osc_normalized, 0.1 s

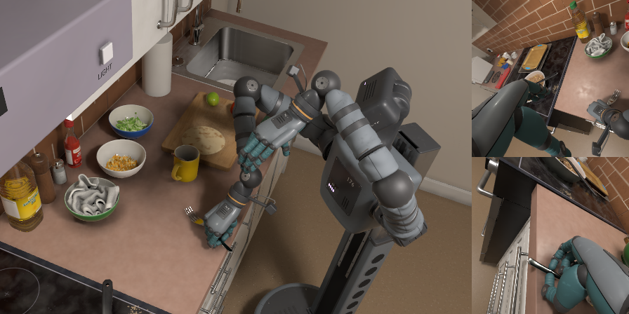R 435 -68 -5, 0 0 -100, 94 34 0, 0, tips 18 35 106, 19 56 107, 6 44 70, -10 40 62, -21 40 56. L 382 -19 367, 0 0 -100, -100 0 0, 96, tips 15 12 123, 21 -106 124, 4 -106 125, -13 -107 122, -28 -104 102. Camera 868 664 1116, -38 -63 -68, -90 41 12

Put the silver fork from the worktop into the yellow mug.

[-0.002, 0.003, 0.005, 0.000, 0.000, 0.000, 1.00, 0.000, 0.000, 0.000, 0.000, 0.000, 0.000, 0.000, 0.000, -0.010, 0.000, 0.006, -0.002, 0.000, 0.000, 0.000, 0.000, 0.000, 0.000, 0.000, 0.000, 0.000, -1.00, 0.000, 0.000, 0.000, 0.000, 0.000, 0.000, 0.000, 0.000, 0.000, 0.000, 0.000, 0.000, 0.000, 0.000, 0.000]
